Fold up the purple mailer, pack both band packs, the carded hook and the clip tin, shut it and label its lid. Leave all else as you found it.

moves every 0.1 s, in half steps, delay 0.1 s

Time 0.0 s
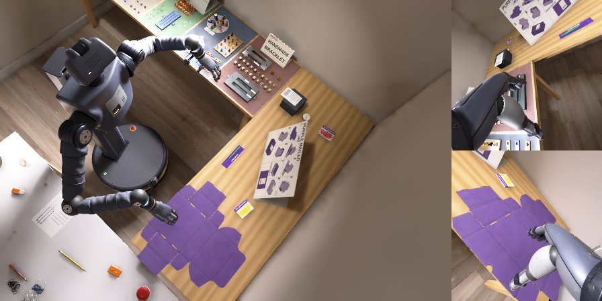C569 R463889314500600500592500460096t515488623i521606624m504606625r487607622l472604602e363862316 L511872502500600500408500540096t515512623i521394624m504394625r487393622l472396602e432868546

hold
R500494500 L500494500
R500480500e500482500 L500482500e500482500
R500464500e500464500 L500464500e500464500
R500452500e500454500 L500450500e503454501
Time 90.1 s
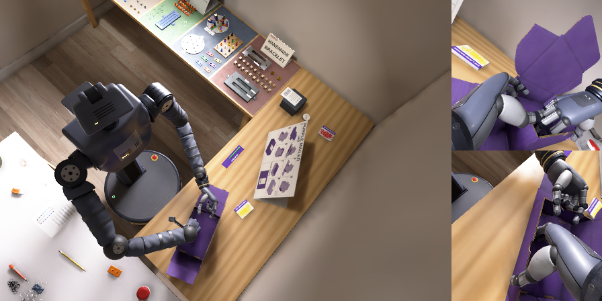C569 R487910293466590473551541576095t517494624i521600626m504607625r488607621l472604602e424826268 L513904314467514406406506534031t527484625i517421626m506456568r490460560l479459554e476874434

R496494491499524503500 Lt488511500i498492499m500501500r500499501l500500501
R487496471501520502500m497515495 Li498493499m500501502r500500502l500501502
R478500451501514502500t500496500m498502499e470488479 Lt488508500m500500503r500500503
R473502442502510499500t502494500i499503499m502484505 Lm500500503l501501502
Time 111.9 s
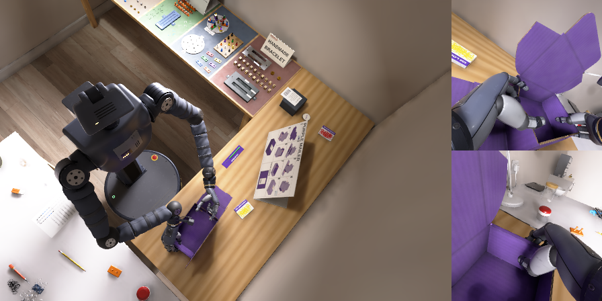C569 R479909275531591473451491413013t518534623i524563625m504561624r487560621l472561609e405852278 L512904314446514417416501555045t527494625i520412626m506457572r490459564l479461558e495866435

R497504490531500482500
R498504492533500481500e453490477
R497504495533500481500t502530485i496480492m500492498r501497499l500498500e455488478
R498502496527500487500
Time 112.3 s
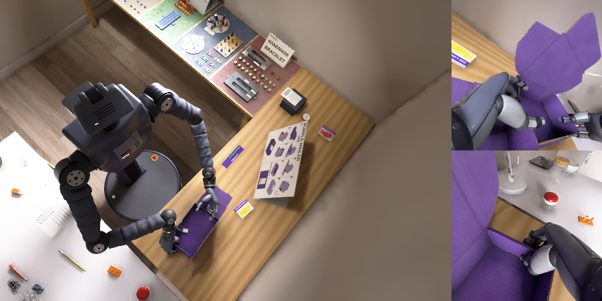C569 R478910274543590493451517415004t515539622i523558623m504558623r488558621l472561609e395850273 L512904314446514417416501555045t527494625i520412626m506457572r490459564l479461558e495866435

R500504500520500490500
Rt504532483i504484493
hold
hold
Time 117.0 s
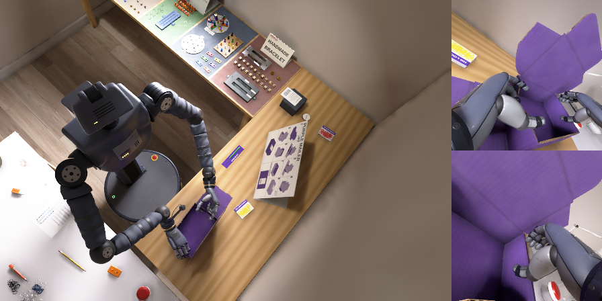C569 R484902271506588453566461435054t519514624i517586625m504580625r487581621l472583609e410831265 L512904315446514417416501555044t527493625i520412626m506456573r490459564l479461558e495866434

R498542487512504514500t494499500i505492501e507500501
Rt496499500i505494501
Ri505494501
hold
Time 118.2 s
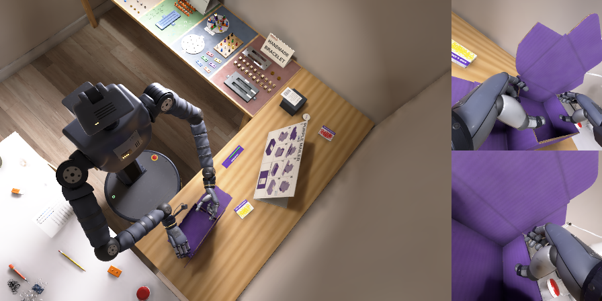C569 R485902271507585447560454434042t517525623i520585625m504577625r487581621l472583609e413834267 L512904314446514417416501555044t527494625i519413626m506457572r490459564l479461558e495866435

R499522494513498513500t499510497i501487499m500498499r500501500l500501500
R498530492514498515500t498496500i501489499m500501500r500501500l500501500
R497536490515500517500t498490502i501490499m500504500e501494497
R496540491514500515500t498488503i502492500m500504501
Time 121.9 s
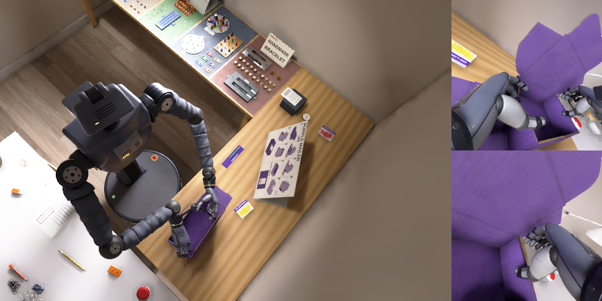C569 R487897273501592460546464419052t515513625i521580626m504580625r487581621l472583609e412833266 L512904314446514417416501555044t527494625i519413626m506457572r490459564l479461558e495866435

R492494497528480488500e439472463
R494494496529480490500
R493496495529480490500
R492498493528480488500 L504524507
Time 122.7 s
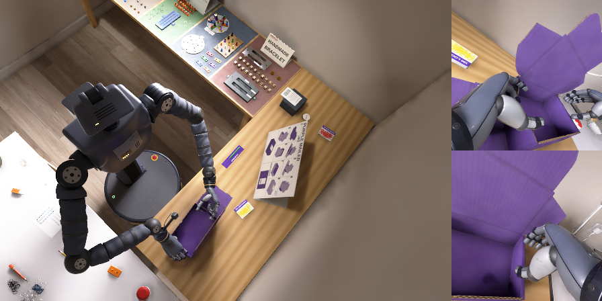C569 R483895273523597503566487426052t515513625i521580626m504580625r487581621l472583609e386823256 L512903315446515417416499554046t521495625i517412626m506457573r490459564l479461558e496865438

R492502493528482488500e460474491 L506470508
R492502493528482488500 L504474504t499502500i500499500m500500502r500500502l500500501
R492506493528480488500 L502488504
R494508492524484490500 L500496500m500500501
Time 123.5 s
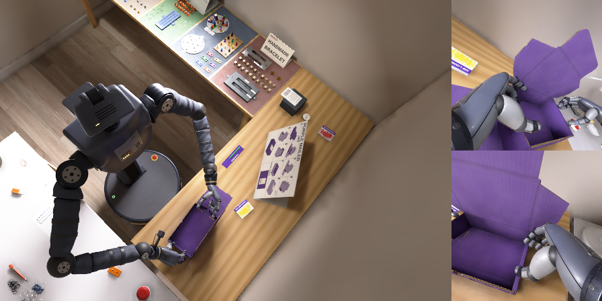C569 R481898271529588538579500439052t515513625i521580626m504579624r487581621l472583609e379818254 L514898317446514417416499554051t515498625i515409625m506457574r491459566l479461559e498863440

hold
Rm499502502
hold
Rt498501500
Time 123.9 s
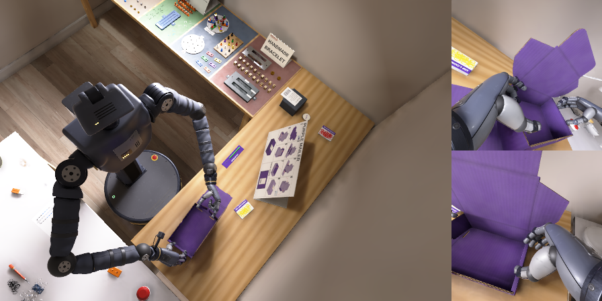C569 R481898271529588538579500439052t517512625i521580626m505579624r487581621l472583609e379817254 L513897317446514417416499554051t515498625i515409625m506457574r491459566l479461559e498863440

R496524506m498503503
Rt497502500m498504503 L504502498
L505504497
hold
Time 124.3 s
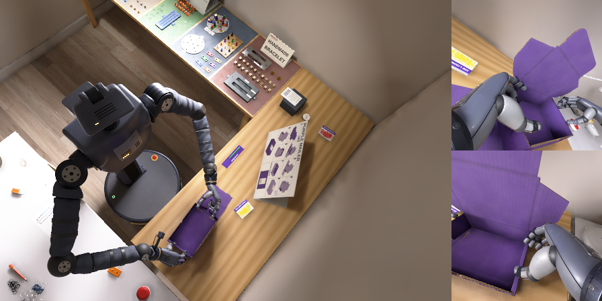C569 R481898271530588538579500439052t516513625i521580626m504579624r487581621l472583609e379818254 L514898317446514417416499554051t515498625i515409625m506457574r491459566l479461559e498863440

Rt497502500m498505503
Rt496502500
hold
L504500500502500499500t500499499i500502498
Rm498506504 L515492512511498495500t500498499i500501500
L527486527521498487500t500491500i500510500m500500499r500500498l500500499
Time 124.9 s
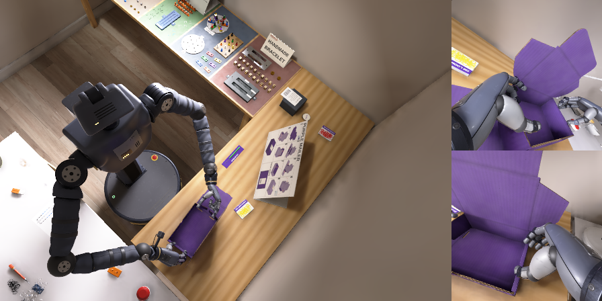C569 R481898271530588538579499439052t516513625i521580626m504579625r487581621l472583609e379818254 L515897318447518417416499554049t515497624i515410624m506457574r491459566l479461559e500862442

Rt496502499 L530504532525500483500t500499500i500503496m500499500r500501500l500501500
Rt496503499m498507503 L525532528525500483500t500497494i500504492m500500501
Rm498508503 L515546512522500487500t500499492i500500492m500500501l500500501
L502546495519500488500
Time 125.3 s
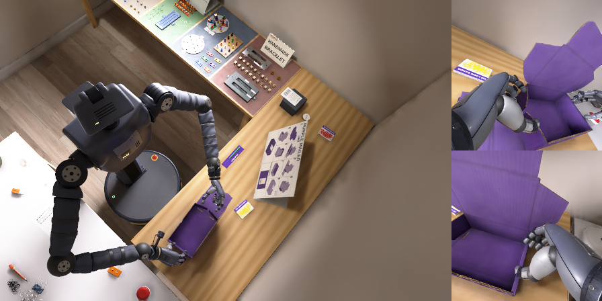C569 R481898271530588537579499439051t515513624i521580626m504579625r487581621l472583609e378818254 L519902325451538422415500553041t516492620i515416618m506456575r491460566l479461560e506855446

R497526504t496502500m498509503 L488532477512500492500t500496499i500504498m500500499r499499499
L479514463t499500499i500499500r499500500
L475504459t499500498
Rm498509503 L476502461
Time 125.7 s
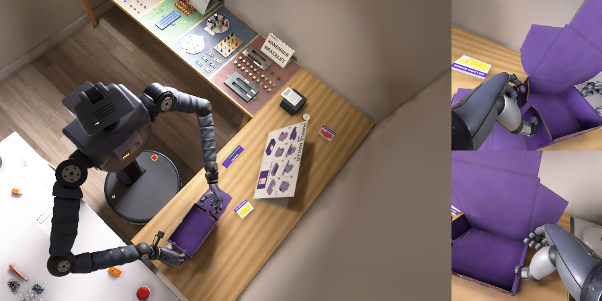C569 R481898271530588537579499439051t515514624i521580626m504579625r487581621l472583609e378818254 L515906319452543424415500553039t515490617i515417617m506456574r490460566l479461560e505858441

Rm498510503 L481502467
L490500480t501500499
Rt496501500 L513490512
Rm499510503 L531476540503498501500t501499500i500501500
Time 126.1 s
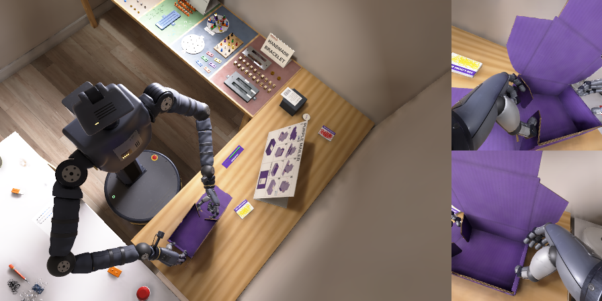C569 R481898271530588538579499439051t515514624i521580626m504579625r487581621l472583609e378818254 L513905316452543424415500553040t515491615i515415617m506456574r490460566l478461560e505859439

Rm499511503 L526464552505490502500t500499499i499501498
L505460546509482504500t500499500i500501500
Rt496500500 L493468535512474505500t500496500i500504500r500499499l500500499e476494546
Rm498511503 L490476525516468505500t500499498i500501498m500500501r500499500e469506531
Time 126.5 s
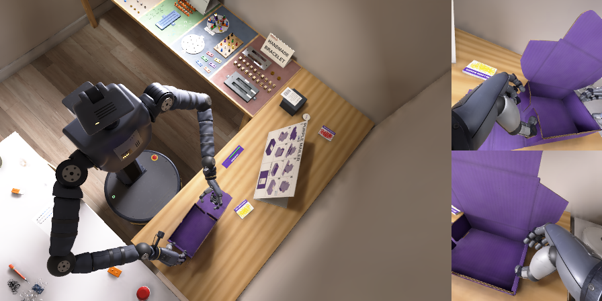C569 R481898271530588538579499439051t515515625i521580626m504580625r487581621l472583609e378818254 L516897326461547421409495542037t515489615i515417616m506456574r490460566l478461560e504855451

Rm498511503 L493484521517466507500t500496500i500504499m500500499r500500499
L494488523517466507500t500500497i500500496m500500501r500500501l501500500
L497492526516464505500t500497499i500504499m500500499r501500500
Rt496499499m498512503 L499496525516464505500t500501497i500499497m500500501r500500501
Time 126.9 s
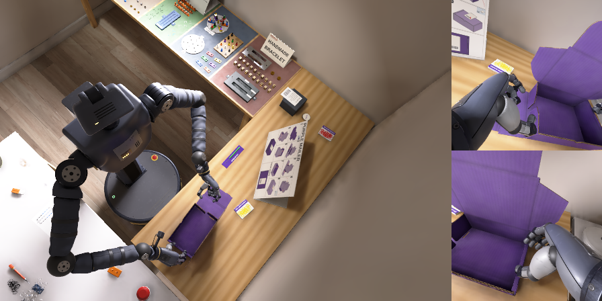C569 R481898271530588538579499439051t515514625i521580626m504580625r487581621l472583609e378818254 L514894332479556420402488517033t515486612i515420613m506457574r490460566l479461559e495858454

Rt496498499 L501502524517466507500t500497499i500503499m500500499r500500499
L503504523519466506500t500501497i500499497m500500501r499500500e470524486
L503508523519464506500t500498500i500502500m500500499r500500499e470524479
Rm498513503 L505512524517464507500t500501498i500499498m500500501r500500501e468526476
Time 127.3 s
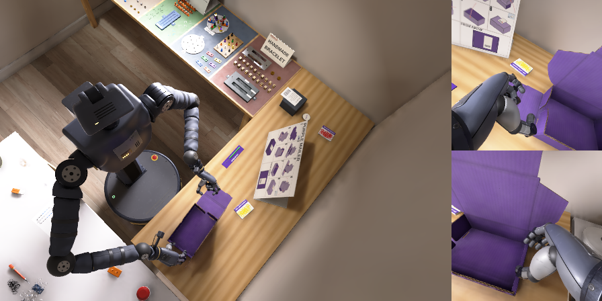C569 R481898271530588537579499439051t515514624i521580626m504580625r487581621l472583609e378818254 L515894338497565424402483489031t515485610i515421611m506457574r490460566l479461559e488863452

L507516523517466507500t500498500i500502499m500500499r501500500
L509518522519466506500t501500497i500499497m500500501r500500501
L513522521519464506500t500497500i500503500m500500499r500500499
Rt497498501 L513526521519464506500t501500498i500500498m500500501r499500500
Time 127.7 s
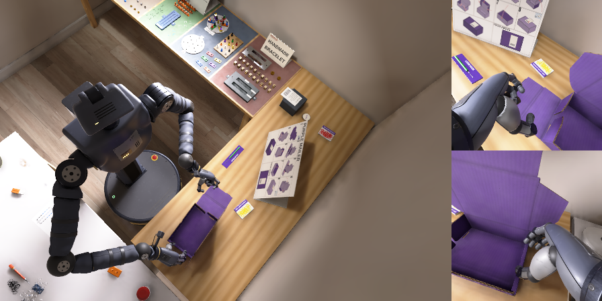C569 R481898271530588537579499439051t515514624i521580626m504579625r487581621l472583609e378818254 L517898344513574434409482462030t515484608i516422609m506457574r490460566l479461559e481869445

Rm498514503 L513528521516466505500t500498499i500502499m500500499r500500499
L514530520516466505500t501500498i500499498m500500501r500500501e482516460
Rt497497500m498514502 L514534520519464506500t501496498i501504498m500500499r500500499e484516454
L515536517519464506500t500502500i500500499m500500501r500500501e484516450
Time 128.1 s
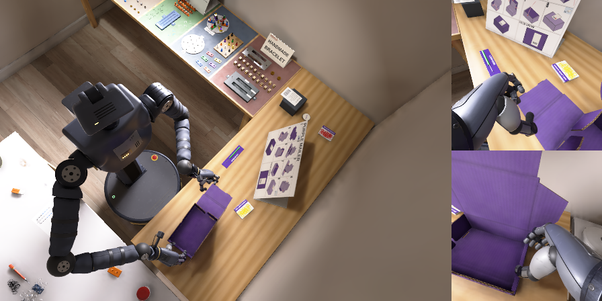C569 R481898271530588538579499439051t515514625i521580626m504581625r487581621l472583609e378818254 L519904350525582449423484438027t516482607i516424607m506457574r490460566l479461559e476873437

L513538513517464507500t500501500
Rm498512502 L514542511517466507500t500501500i500499501
L513550509517468507500
Rt496496500 L513556507516472505500
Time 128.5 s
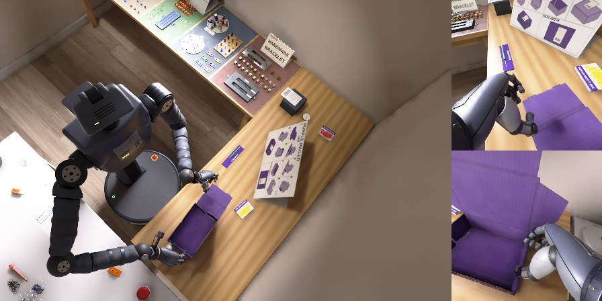C569 R481898271530588538579499439052t515514624i521580626m504581625r487581621l472583609e378818254 L522913354531589466442490419027t516483607i516424607m506457575r490460566l479461559e472876426

L508538503510482502500
hold
Rt496496500
L504502498
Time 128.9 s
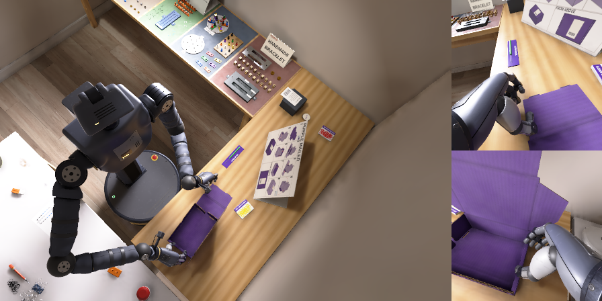C569 R481898271530588538579500439052t515514624i521580626m504581625r487581621l472583609e378818254 L523918355533590473449493414027t516482607i516424608m506457575r490460566l479461559e471876422

Rt497495500m498511503
hold
L503504496
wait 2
L504502498
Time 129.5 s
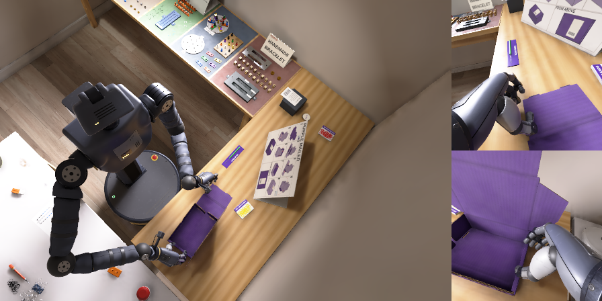C569 R481898271530588538579499439052t515514624i521580626m504581625r487581621l472583609e378818254 L523918355533590473449493414027t516482607i516424608m506457575r490460566l479461559e471876422

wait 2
L502514495494500505500
Rt496495500 L498522492488500508500
L495520489490500507500
L493512486496500504500e501500497
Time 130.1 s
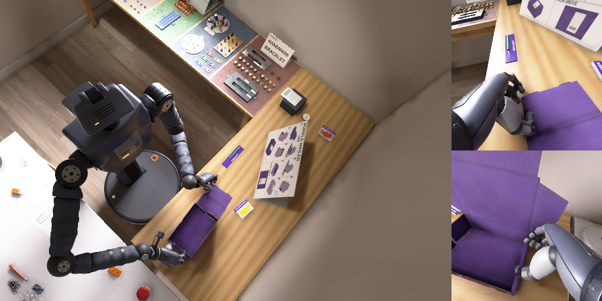C569 R481898271530588538579499439052t515514624i521580626m504581625r487581621l472583609e378818254 L522920353530590468449486415027t516482607i517424607m506457575r490460566l479461559e470876423

L491510482
L493510481i499501501
L493510486
L495508489497502504500
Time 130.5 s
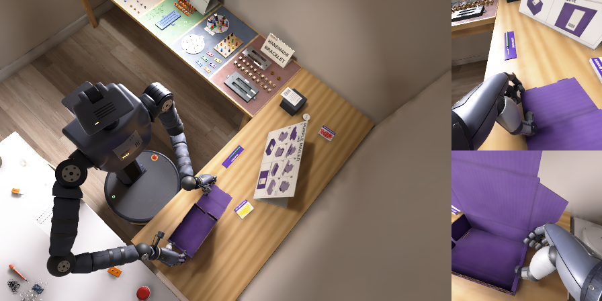C569 R481898271530588538579499439052t515513624i521580626m504581625r487581621l472583609e378818254 L521920351530590468449486415029t516482607i517421607m506457575r490460566l479461559e470876421

L498500492489502510500i499504501
Rt497495500 L499490494480500514500i499505501
L499482494476500514500i499507500
L498474492478500513500i500508499
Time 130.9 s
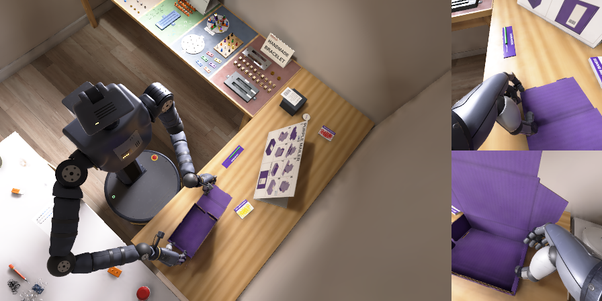C569 R481898271530588538579499439052t515513624i521580626m504580625r487581621l472583609e378818254 L521918351524587458451473417030t516482607i515419609m506457575r490460566l479461559e469876424

L496470488479500513500i501510498
Rt497495500m499511502 L494470483481500512500i501511498
L489470479485502510500e500500500
L487472473487502509500i501513497e500500496
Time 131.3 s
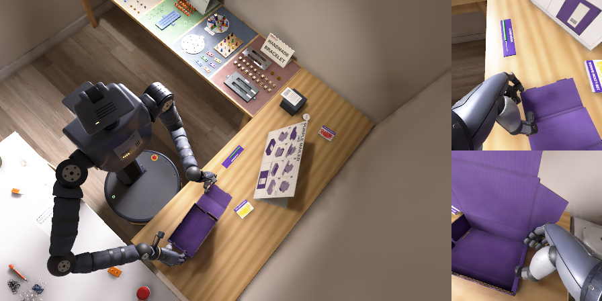C569 R481898271530588537579499439053t515513624i521580626m504581625r487581621l472583609e378818254 L520911350517583447453460421029t516482607i516420609m506457575r490460566l479461559e469876427

L486474471490502507500i501512497e498500487
L485478470492502506500i501511498e495502482
L483480462492500506500e495504476
L484478459493500504500i500504501
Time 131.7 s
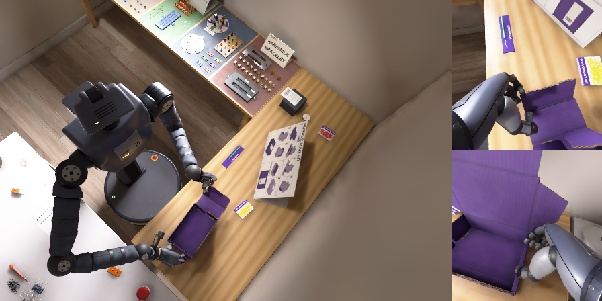C569 R481898271530588538579500439053t515513624i521580626m504581625r487581621l472583609e378818254 L517905345514580442455453424024t516482607i517431606m506457575r490460566l479461559e468876424

L481476458495500503500i499501501
L477482454i499499501
L478488455i499499501
Rm499510503 L487496469498500501500i499499500
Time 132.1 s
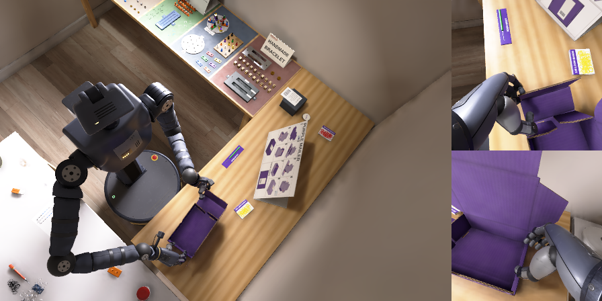C569 R481898271530588538579499439053t515513624i521580626m504581625r487581621l472583609e378818254 L512901337513579440456451425025t516482607i517427607m506457574r490460566l479461559e467877416

L510508506i499500500
Rm499509503 L538520544i499500500e521496550
L551534562i499499500e531492571
Rt495496500m498509503 L548540561e522492567
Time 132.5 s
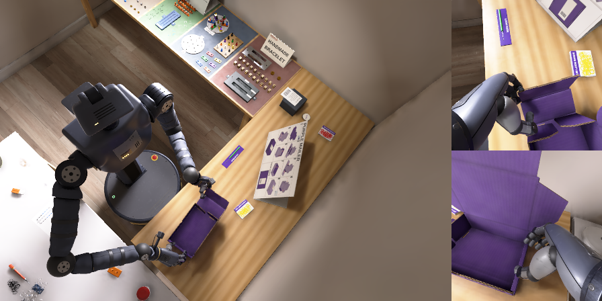C569 R481898271530588538579499439053t516513624i521580626m504581625r487581621l472583609e378818254 L517904344513578439456450426026t516482607i516426608m506456575r490460566l479461559e470876424

L530528537i499499500
Li500499500
L502502499i500499500
Li500499500
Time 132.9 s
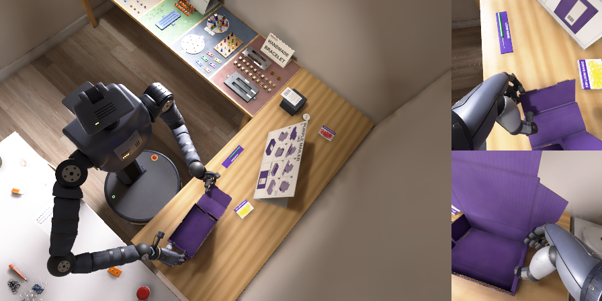C569 R481898271530588538579499439053t516513625i521580626m504580625r487581621l472583609e378818254 L520907349513578439456450426027t516482607i516425608m506456575r490460566l479461559e470875429

hold
hold
Rt495497500 L504528500
L504550500
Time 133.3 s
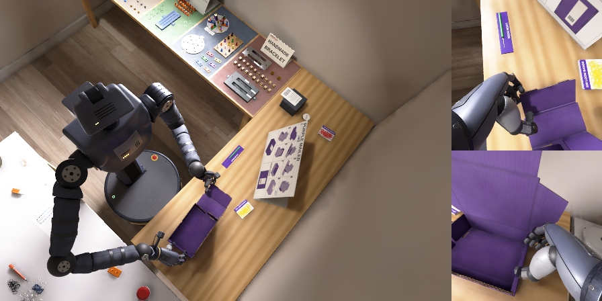C569 R481898271530588538579499439053t516513625i521580626m504580625r487581621l472583609e378818254 L521909349513578439456450426027t516482607i516424608m506456575r490460566l479461559e470876430

L491544482
Rt494498499 L477520462e507502479
L474490457e525498478
Rm498510502 L479466463e521498474
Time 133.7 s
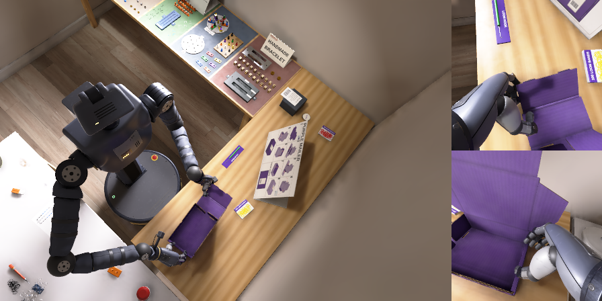C569 R481898271530588538579499439053t515512624i521580626m504581625r487581621l472583609e378818254 L517914344513578439456450426027t516482607i516424608m506456575r490460566l479461559e471876427

L481452467e507502465
L480450465503502501500e503502458
L478452460505502497500e503500449
Rt495498500m499509503 L475458454507500496500e501500444
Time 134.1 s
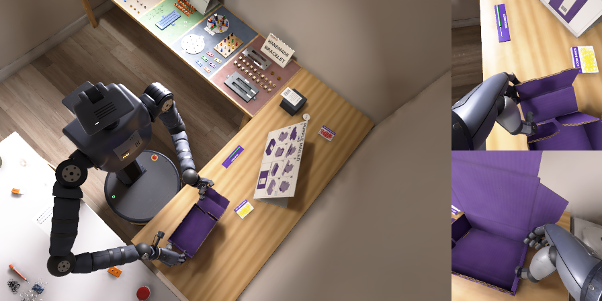C569 R481898271530588537579499439053t515513624i521580626m504581625r487581621l472583609e378818254 L512903337513579441455452425028t516482607i516422608m506457575r490460566l479461559e472876419

L469464448505500497500e496498439
L466472446505500497500i500503500e493496437
L463486440505500497500i500504500e491494437
Rt495499500 L465498439506500499500i499504500
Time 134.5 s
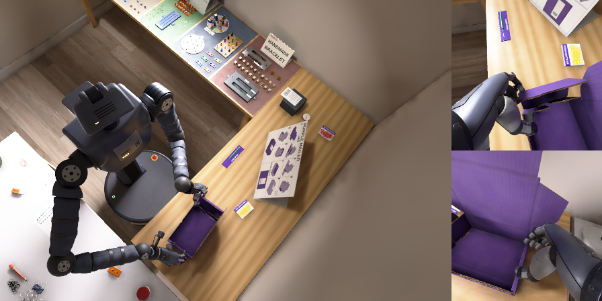C569 R481898271530588537579499439053t515513624i521580626m504581625r487581621l472583609e378818254 L505896327516581444454456423027t516482607i517423607m506457574r490460566l479461559e471875406

Rm499508503 L471508447506502499500m500499500
L479512463504502498500i499501501e501494470
L495514498503506496500e513500509
L508516534505512493500i499498503e519506546
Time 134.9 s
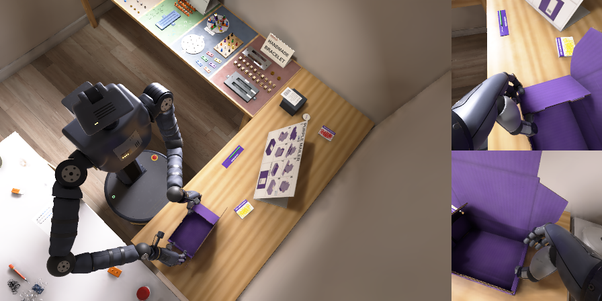C569 R481898271530588538579499439053t515513624i521580626m504581625r487581621l472583609e378818254 L500896320518583447451460422026t516483607i517428606m506456574r490460566l479461559e471874400

Rt495499500 L514514563506518490500e521510577
L512510577506520486500i499497502m500501500e523506594
L508508583506522486500e513502601
Rm499508502 L506506582508522485500i499499500e496500603
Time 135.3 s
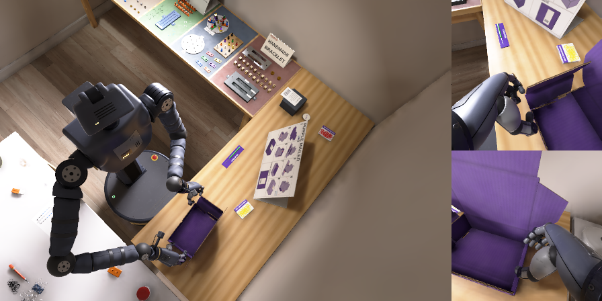C569 R481898271530588538579499439053t515513624i521580626m504581625r487581621l472583609e378818254 L502898336518584448437469429027t516483607i516424609m506457574r490460566l479461559e475875418

L506508582507522483500i500500499e497494605
L509512580507522483500e511482606
L520520575508522485500i500500499e526470605
Rt495499500 L529526566506520486500e531464594
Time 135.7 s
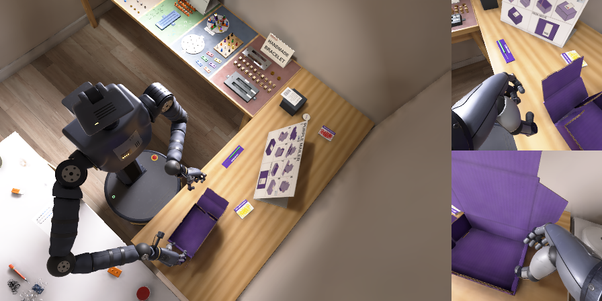C569 R481898271530588538579500439053t515513625i521580626m504581625r487581621l472583609e378818254 L503900354520584449423481439027t516483607i516424608m506457574r490460566l479461559e477872440

L520520539504512491500e520474557
L508508512
hold
Rm499507502 L503502496
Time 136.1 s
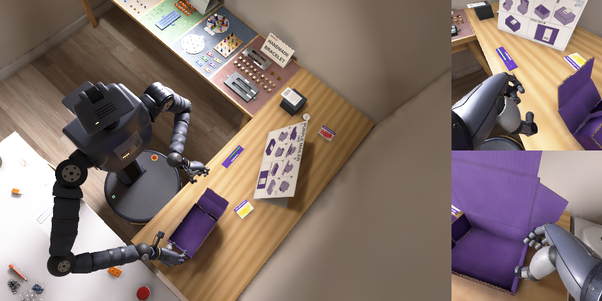C569 R481898271530588538579500439053t515513625i521580626m504581625r487581621l472583609e378818254 L506902359520584450419486443027t516483607i516424608m506457574r490460566l479461559e480868448

hold
Rt495500499 Lt501501503i500497505m500500504
Rm499506502 Lt502509512i500488514m499497520r500502512l501502505
Lt500519517i502477516m498476542r498492537l501500526
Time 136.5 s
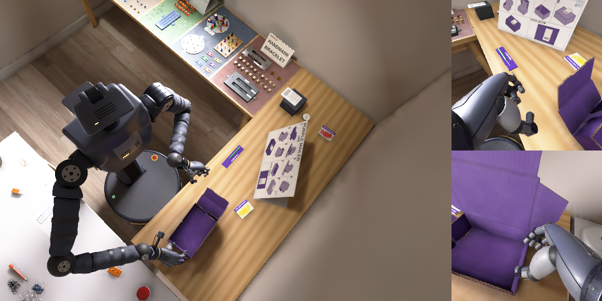C569 R481898271530588538579500439053t515513624i521580626m504581625r487581621l472583609e379818254 L506902359520584450419486443031t517485611i516419614m506457580r490461569l479461560e480868448

Lt496526512i503475510m498445545r496459553l497477546
Lt498521505i505485503m499447530r496436542l491443540
Lt500511500m500461510r499443518l491437517
Lt501504499i502499500m500482500r502473501l497460498
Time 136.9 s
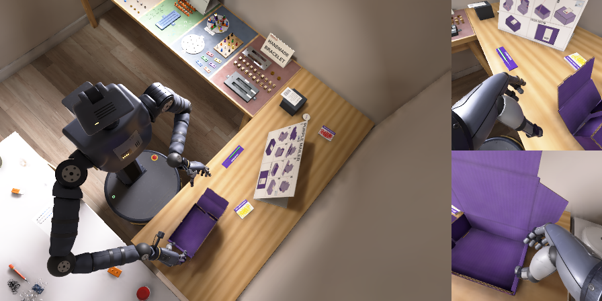C569 R481898271530588538579499439053t515513624i521580626m504581625r487581621l472583609e378818254 L506902359520584450419486443096t515511623i520395624m504402626r486405624l472413609e480868448

Rm499506503 Lr501488498l500483493
Rt495501500 Lt499501500l501493496
Ll500496498
hold
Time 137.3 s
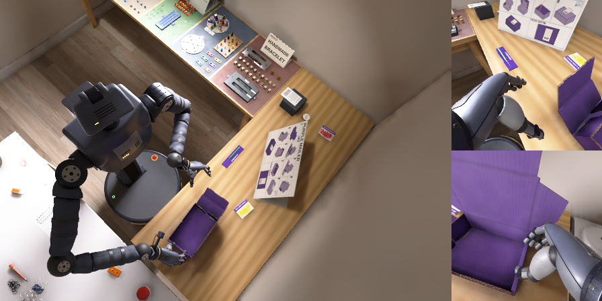C569 R481898271530588538579499439053t515513624i521580626m504581625r487581621l472583609e378818254 L506902359520584450419486443096t515512623i521394624m504394625r487393622l472395602e480868448

Rm498506503
L504502498t500494501i500504501m500504500r500504500l500503502
L506500499i500505501m500505500r500505500
Rt495502500 L510498502501502497500t500493501i500505501m500505500l500503502
L510496502i500505500m500505500r500504500l500503502
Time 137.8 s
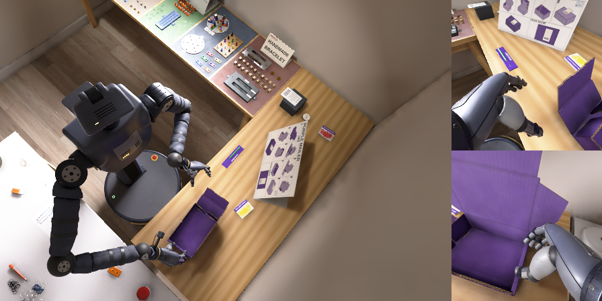C569 R481898271530588538579499439053t515512624i521580626m504581625r487581621l472583609e378818254 L506902360521584450419487444092t515506624i521399625m504398625r487398622l472399604e480868448

L510496502t500494501i500502500m500501500r500507500l500505503
L510498502501500497500t500481502i500509502m500504501
L511498499t500495500i500505500m500505500l500504502
Rt495502500 L511500499501500497500t500499499i500503500r500504500
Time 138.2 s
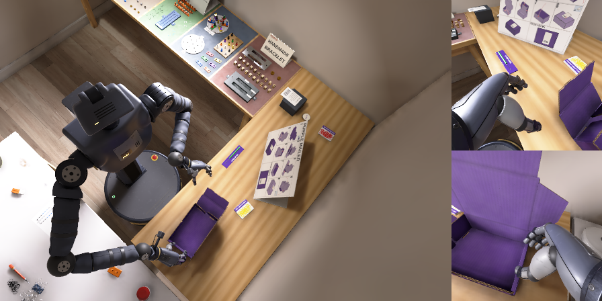C569 R481898271530588538579499439053t515513624i521580626m504581625r487581621l472583609e378818254 L508901360522584450418488444073t515493626i521407627m504403626r487404622l472404607e481867449

L513498498t500503499m500504500r500504500l500502501
Rm499506502 L513500498501502497500i500502499m500505500r500504500l501504502
L512500496t500496500m500505500r500504500
Rm499505502 L512502496501500497500i500503500m500505500r500504500l500504501
